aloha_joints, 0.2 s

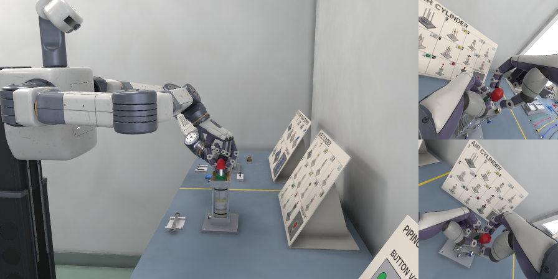R joints 90 21 -91 103 53 -86 85, 559 3 210, -1 -1 -100, 100 0 -1, 35, tips 15 22 124, 23 71 125, 6 72 126, -10 41 65, -22 39 58. L joints 81 45 -112 106 126 16 33, 561 13 178, 0 -95 -30, -100 0 0, 1, tips 17 -35 124, 17 -59 125, 7 -45 62, -10 -43 56, -22 -42 51. Torso joints 711. Base. Camera 644 -1139 517, -10 97 -20, 99 10 -1
[1.418, 0.793, -1.958, 1.847, 2.197, 0.288, 0.575, 0.02, 0.017, -0.035, 0.124, 0.017, -0.059, 0.125, 0.007, -0.045, 0.062, -0.010, -0.043, 0.056, -0.022, -0.042, 0.051, 1.566, 0.359, -1.583, 1.803, 0.926, -1.494, 1.475, 0.36, 0.015, 0.022, 0.124, 0.023, 0.071, 0.125, 0.006, 0.072, 0.126, -0.010, 0.041, 0.065, -0.022, 0.039, 0.058, 0.711, 0.000, 0.000, 0.000]

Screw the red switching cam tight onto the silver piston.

[1.423, 0.791, -1.962, 1.849, 2.204, 0.290, 0.572, 0.00, 0.022, -0.061, 0.112, 0.021, -0.032, 0.113, 0.007, -0.045, 0.062, -0.010, -0.043, 0.056, -0.022, -0.042, 0.051, 1.554, 0.489, -1.565, 1.816, 1.063, -1.157, 0.920, 0.36, 0.015, 0.022, 0.124, 0.023, 0.071, 0.125, 0.006, 0.072, 0.126, -0.010, 0.041, 0.066, -0.021, 0.039, 0.060, 0.711, 0.000, 0.000, 0.000]
